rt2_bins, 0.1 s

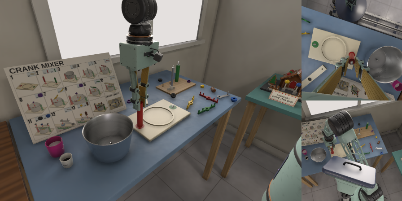R 533 399 133, 0 1 -100, -47 88 0, 24. Base. Camera -10 607 488, 78 -37 -51, -41 -91 3

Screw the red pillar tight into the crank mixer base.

0 128 128 128 128 128 107 236 128 128 128
